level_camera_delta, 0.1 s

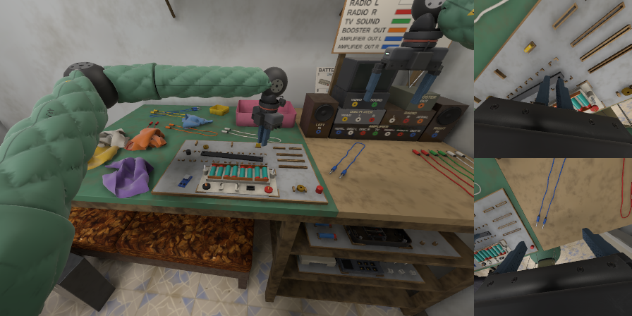R 435 145 500, 0 100 0, 98 0 -21, 110. L 95 327 576, -8 100 0, 54 4 -84, 14. Base. Camera 1232, 0 57 82, 100 0 0

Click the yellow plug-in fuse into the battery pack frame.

R500500500 L500500544498545495500 B500500500
